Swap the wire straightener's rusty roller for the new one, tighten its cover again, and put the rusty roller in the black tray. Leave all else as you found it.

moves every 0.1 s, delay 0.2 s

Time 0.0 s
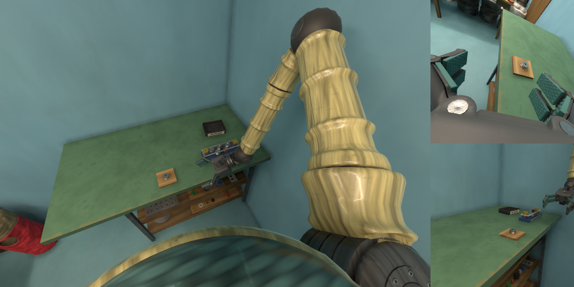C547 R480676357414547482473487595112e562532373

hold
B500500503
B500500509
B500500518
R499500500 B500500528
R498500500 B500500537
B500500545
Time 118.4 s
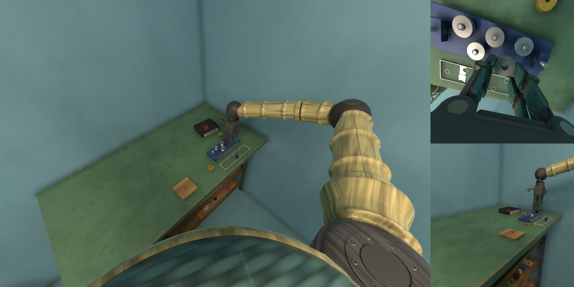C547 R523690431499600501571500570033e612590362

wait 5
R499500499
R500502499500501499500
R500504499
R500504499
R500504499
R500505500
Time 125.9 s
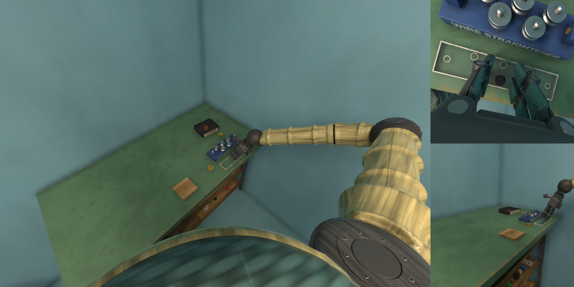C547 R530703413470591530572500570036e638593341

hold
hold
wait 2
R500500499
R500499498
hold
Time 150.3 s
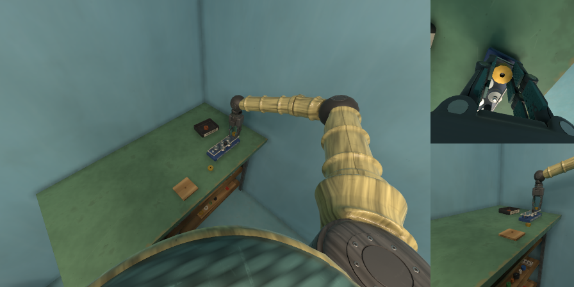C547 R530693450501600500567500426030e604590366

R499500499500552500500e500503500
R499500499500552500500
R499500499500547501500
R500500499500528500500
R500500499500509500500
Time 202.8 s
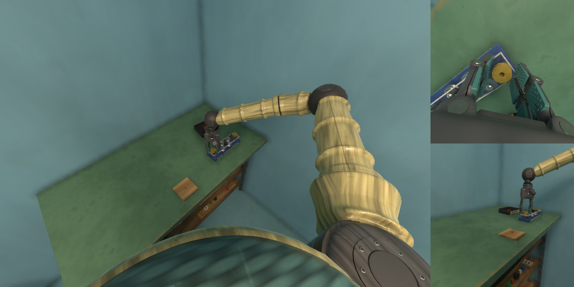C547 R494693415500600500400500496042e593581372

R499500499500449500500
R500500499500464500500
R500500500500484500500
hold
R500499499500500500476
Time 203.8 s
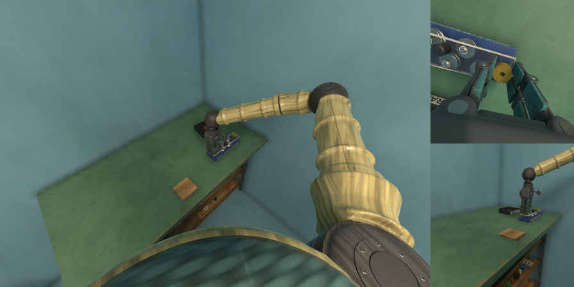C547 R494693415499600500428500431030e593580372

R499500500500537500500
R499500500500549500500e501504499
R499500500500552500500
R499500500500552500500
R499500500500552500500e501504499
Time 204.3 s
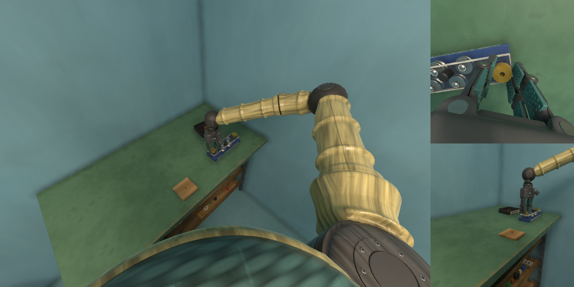C547 R494693415500600500401500489030e593581372

R499500500500552500500
R499500499500552500500
R499500499500552500500
R499500499500552500500e502504499
R499500499500552500500
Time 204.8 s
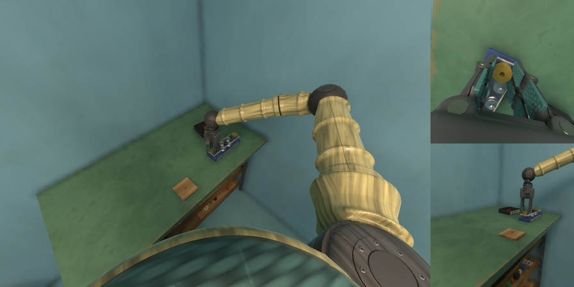C547 R494693415500600500435500576030e593582372

R499500499500552501500
R499500499500552501500e501505499
R499500499500552500500
R499500499500552500500
R499500499500552500500e502504499
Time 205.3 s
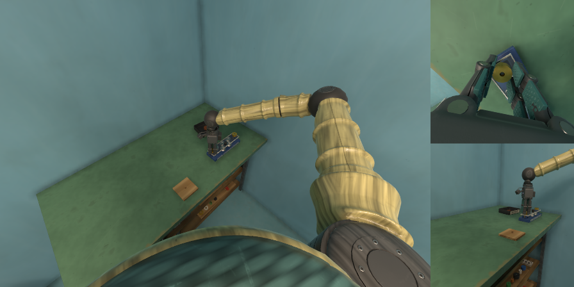C547 R494693415500600500527500596030e594584371

R499500499500552500500
R499500499500552501500
R499500499500551501500e501505499
R499500499500552500500
R499500499499552500500
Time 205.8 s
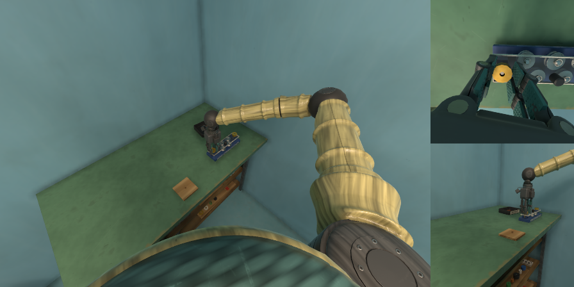C547 R494693415500600500595500532030e594585371

R499500499500552501500e502504499
R499500499500552500500
R499500499500552500500e502506498
R499500499500552501500
R499500499500552501500
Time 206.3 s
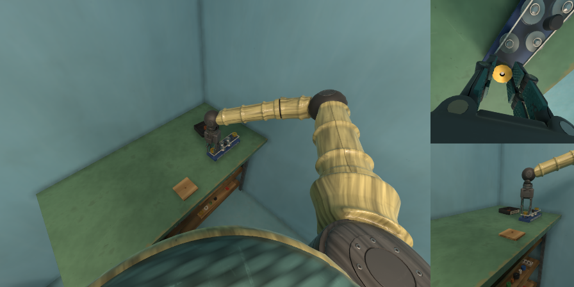C547 R494693415500600500579500439029e595587371

R499500499500552500500
R499500499500542500500e501506499
R499500499500522500500
hold
hold
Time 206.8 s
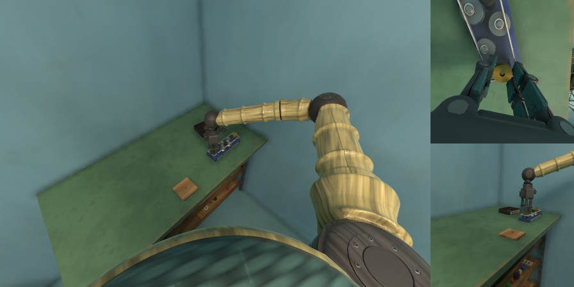C547 R494693415500600500514500401029e596589370

R499500499500500501512
hold
R499500499500499500500
hold
hold
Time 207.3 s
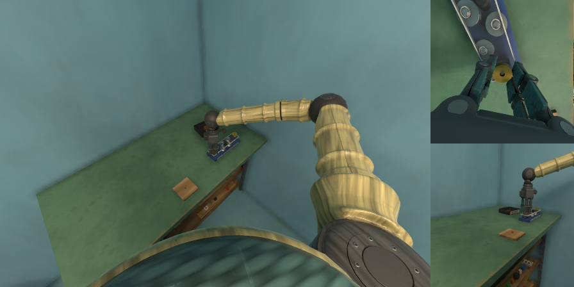C547 R494693415500600500513500401029e596589370

hold
R500499499500497500500
R500500500500480500500
R500500500500460500500
R499499500500451500500
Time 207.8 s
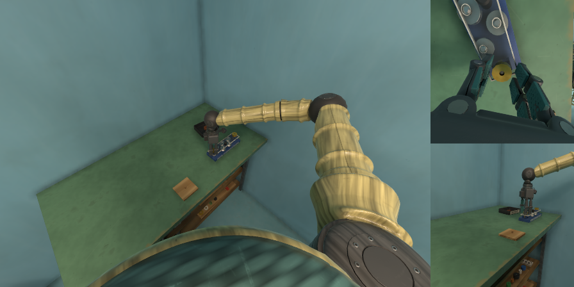C547 R494693415500600500525500403042e596589370

R499499499500449500500e499498500
R500500500500448500500
R501500500500448500500
R500499500500448500500
R499499500501448500500e499498500
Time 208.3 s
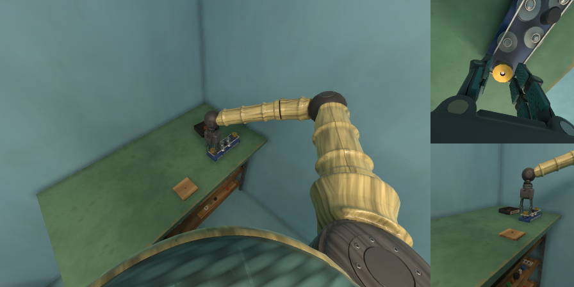C547 R494693415500600499594500465042e595587371

R499500499501448500500
R500500499500449500500
R500499500500448500500e498499501
R500499500500448500500
R500500500500448500500
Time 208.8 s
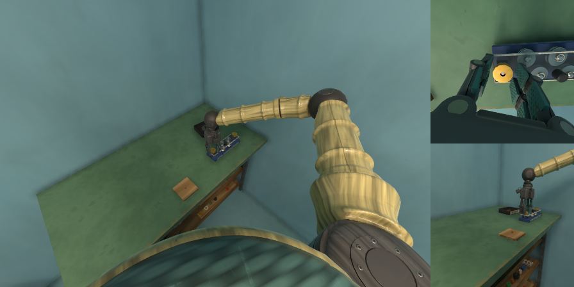C547 R494693415500600500581500558042e594585371

R499499500500448500500
R499499500500448500500e499498500
R499500499501449500500
R500500499501448500500
R500499500500448500500e498498501
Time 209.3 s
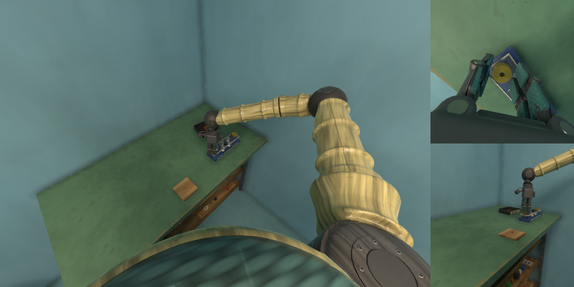C547 R494693415500600500497500600042e594584372

R499499500500448499500
R499500499500449500500
R500500500500448500500e500499500
R500500500500448500500
R500499500500448500500
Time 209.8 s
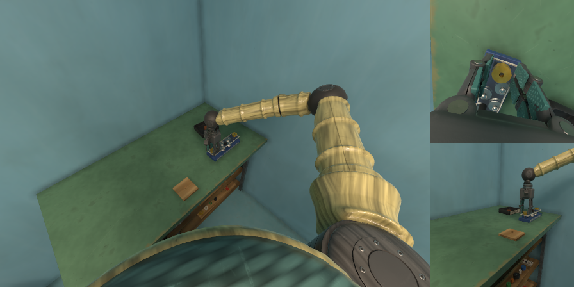C547 R494693415500600500415500553042e593582372

R499499500501448500500
R499499499501449500500e500500500
R500500499500448500500
R500500500500448500500
R499500500500462500500
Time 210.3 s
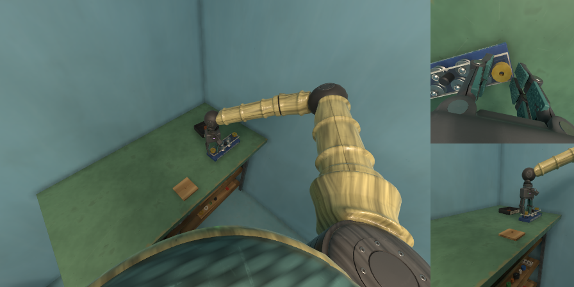C547 R494693415500600500409500459042e593581372

R500500499500483499500
hold
R500499500500500500476
hold
hold
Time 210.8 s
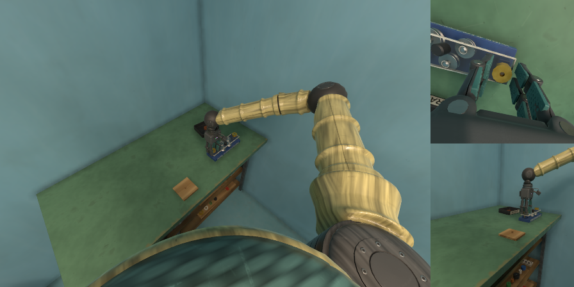C547 R494693415500600500428500431042e592580372

hold
hold
hold
hold
R499499500501514500500
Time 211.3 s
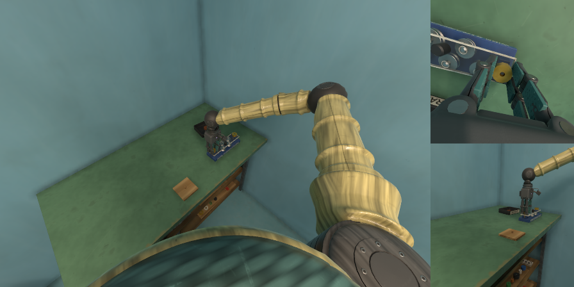C547 R494693415500600500428500431029e592580372

R499499499500534500500e502504499
R499499500500547500500
R499499499500551500500
R499499499500551500500e501503499
R499499499500551500500
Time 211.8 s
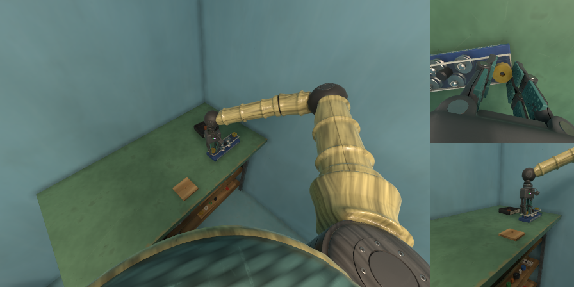C547 R494693415500600500401500486029e593581372

R499499499500551500500
R499499499500551500500
R499499499500551500500e502504499
R499499499500551500500
R499499499500551500500
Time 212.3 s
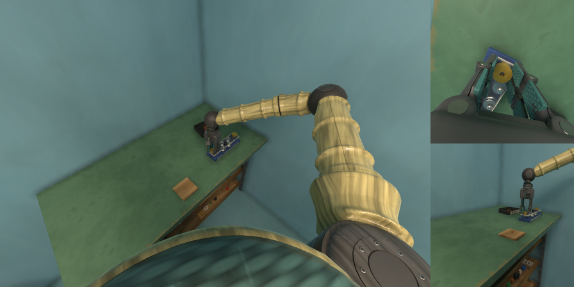C547 R494693415500600500431500573029e593582372

R499499499500552501500
R499499499500552501500e503505498
R499499499500551500500
R499499499500551500500
R499499499500551501500e502504499
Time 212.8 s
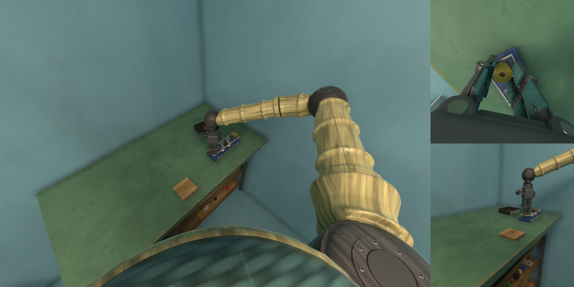C547 R494693415501600500520500598029e594584371

R499499499500551501500
R499499499500551501500
R499499499500550500500e501504499
R499499499500544500500
R499499499500534501500
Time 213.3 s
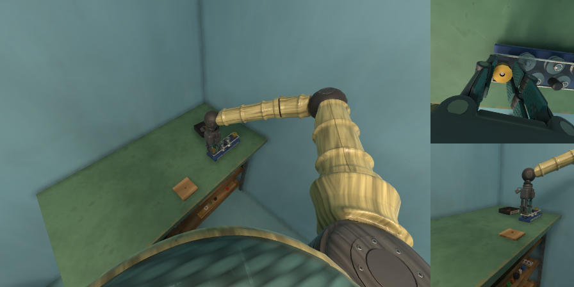C547 R494693415501600500592499540029e594586371

R499499499500527501500
R499499499500525500500
R499499499500518500500
hold
hold
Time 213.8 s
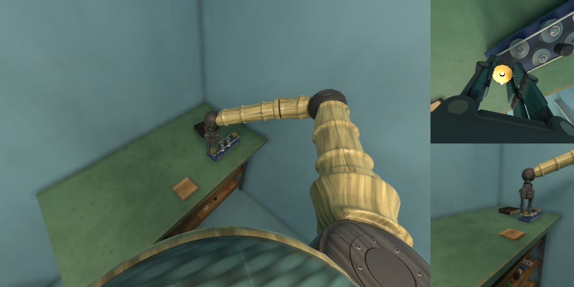C547 R494693415501600500600499491029e594586371

R499499499500502501521
hold
hold
hold
R501500500500500500506
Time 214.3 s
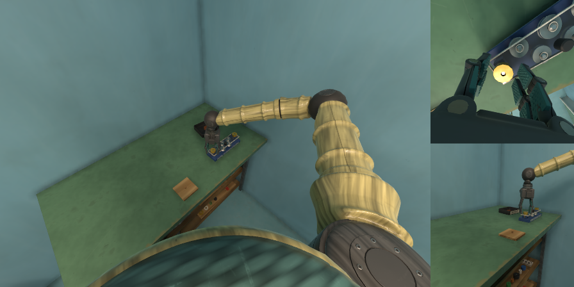C547 R494693415500600500599500489050e595586371

R501492500
R500482499500500499534e504494499
R500476497501499500500e506492498
R501476495502497500500e510490496
R503475491506494500500
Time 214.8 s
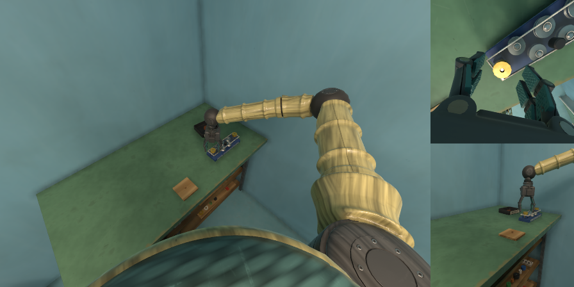C547 R495687414500600501599500489090e597584370

R504475485509492501500
R505472481511490502500
R506471479512489501500
R507471479512488501500
R506472479512488501500
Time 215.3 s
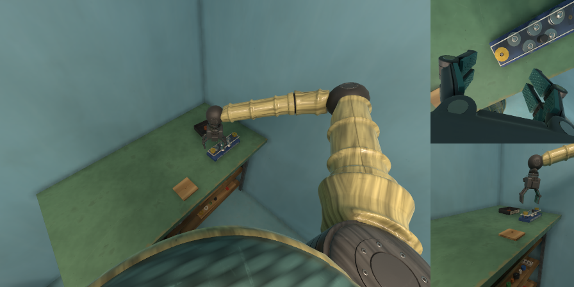C547 R497673406497598518600502505090e608576365

R506472480512489501500e525494485
R506473481511490501500
R505478483509491501500
R503483487508493500500
R501490493505496500500
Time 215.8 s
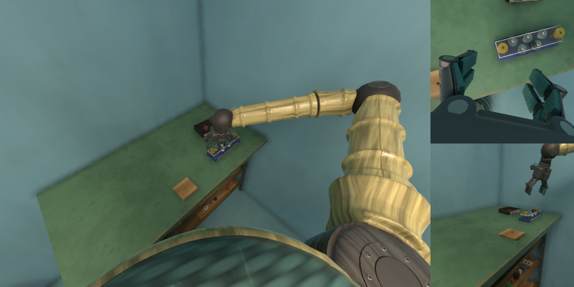C547 R500658396489592537597501526090e620572357

R500496498
hold
R500500500
hold
hold
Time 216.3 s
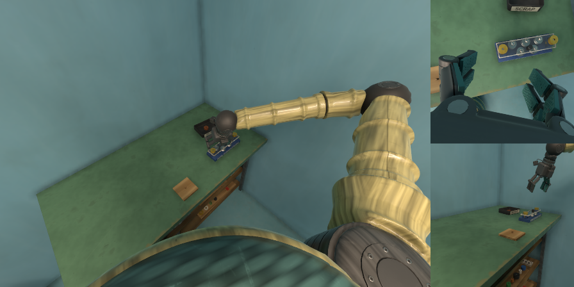C547 R501656394488591540596500529090e623571356

hold
R499502500
R499503500
hold
hold
hold
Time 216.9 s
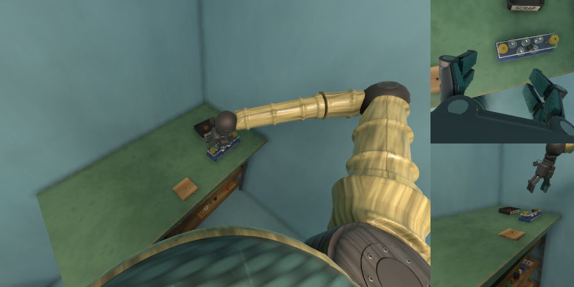C547 R501656394488591540596500529090e622572356

hold
hold
hold
hold
hold
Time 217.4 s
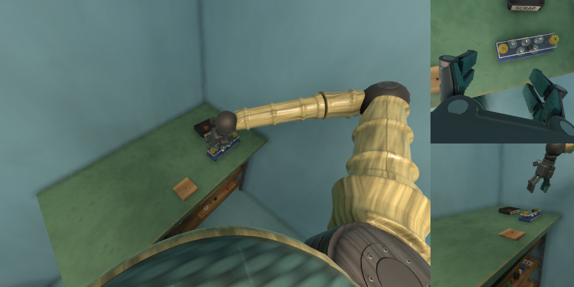C547 R501656394488591540596500529090e622572356

hold
hold
hold
hold
hold
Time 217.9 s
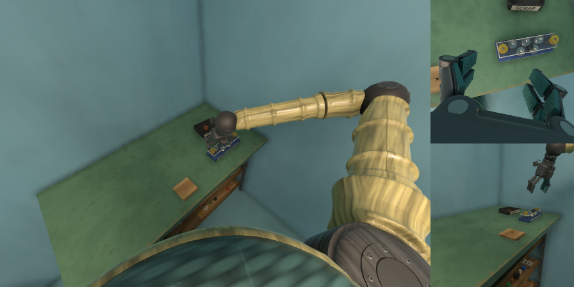C547 R501656394488591540596500529090e622572356

done
